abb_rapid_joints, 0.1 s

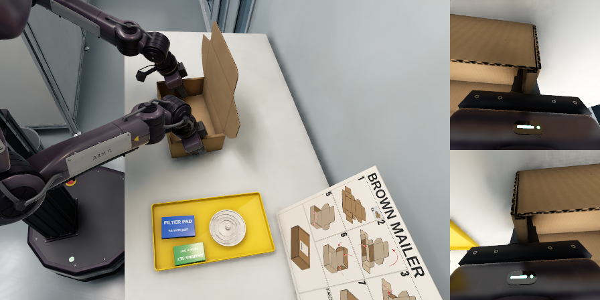R joints -4 17 -34 91 3 -58 33, 452 -117 874, 41 1 -91, -2 100 0, 9. L joints -6 14 -32 91 10 -59 27, 446 124 873, 40 1 -92, -2 100 0, 9. Torso joints 945. Base. Camera 281 -554 1589, 28 48 -83, 95 -28 16
T_ROB_R: MoveAbsJ [-3.7,17.5,-33.8,91.0,3.3,-58.3,33.3], vmax, fine, tool0;
T_ROB_R: g_MoveTo 9.5;
T_ROB_L: MoveAbsJ [-6.1,14.3,-31.7,91.5,9.8,-59.0,27.1], vmax, fine, tool0;
T_ROB_L: g_MoveTo 9.4;
Set_torso [945.2];
Set_base [0.0,0.0,0.0];

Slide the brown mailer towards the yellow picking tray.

T_ROB_R: MoveAbsJ [-3.4,17.9,-35.2,91.2,4.6,-58.0,33.0], vmax, fine, tool0;
T_ROB_R: g_MoveTo 6.3;
T_ROB_L: MoveAbsJ [-6.5,14.4,-31.1,91.5,9.5,-58.3,27.5], vmax, fine, tool0;
T_ROB_L: g_MoveTo 6.8;
Set_base [3.8,-41.4,-2.6];
